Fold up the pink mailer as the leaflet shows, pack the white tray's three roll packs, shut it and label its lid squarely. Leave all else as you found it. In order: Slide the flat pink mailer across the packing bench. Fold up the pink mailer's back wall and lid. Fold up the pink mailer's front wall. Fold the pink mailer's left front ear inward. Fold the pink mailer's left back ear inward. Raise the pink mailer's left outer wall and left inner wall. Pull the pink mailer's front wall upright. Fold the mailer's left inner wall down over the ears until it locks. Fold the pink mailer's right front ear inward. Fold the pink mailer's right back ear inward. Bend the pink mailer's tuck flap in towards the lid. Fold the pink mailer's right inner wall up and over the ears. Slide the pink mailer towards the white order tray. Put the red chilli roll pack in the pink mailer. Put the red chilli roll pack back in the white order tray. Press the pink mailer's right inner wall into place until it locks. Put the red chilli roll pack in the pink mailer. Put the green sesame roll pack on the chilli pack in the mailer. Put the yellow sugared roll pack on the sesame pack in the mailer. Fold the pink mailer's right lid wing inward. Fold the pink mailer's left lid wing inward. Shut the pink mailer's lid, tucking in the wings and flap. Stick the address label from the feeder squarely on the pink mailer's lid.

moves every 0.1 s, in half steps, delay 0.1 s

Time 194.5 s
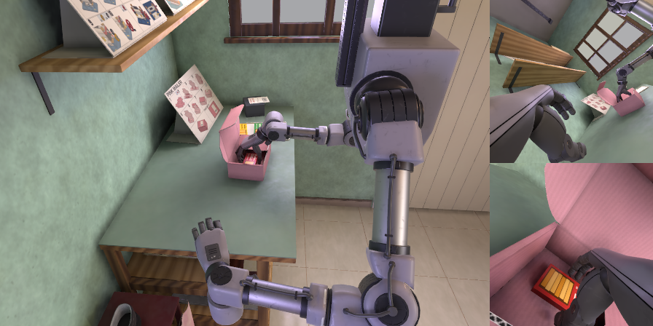C535 R497701547500600500402500521069t515505625i524589625m505589625r485589622l463589609e599655521 L472667404479561576516579441051t515486625i524420625m505420625r486419622l465419609e557635335

R509406543t500498500l500502499
R516428570498498500500l500499500
R521454592498496500500
R529478604500494500500l500499501
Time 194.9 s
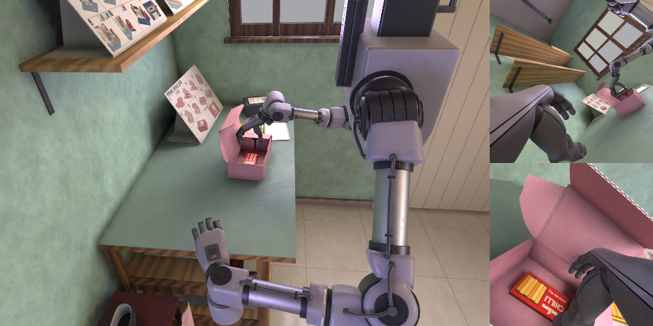C535 R500684558500600500402500521075t515502625i525591625m505592625r485591622l463592608e603649539 L472667404479561576516579441051t515486625i524420625m505420625r486419622l465419609e557635335

R532490608500494500500l500498501
R530498608500494500500l500499501
R528504609500494500500l500501500
R525510607500492500500l500501500
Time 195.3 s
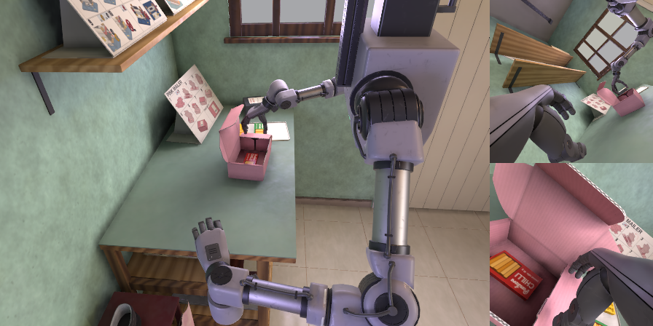C535 R506682580500600500401500516075t515502625i525591625m505592625r485591622l463591609e610622569 L472668405480561576516579441051t515486625i524420625m505420625r486419622l465419609e557635335

R523516608500492500500
R518522609500492500500
R514530610500492500500
R511536609500490500500
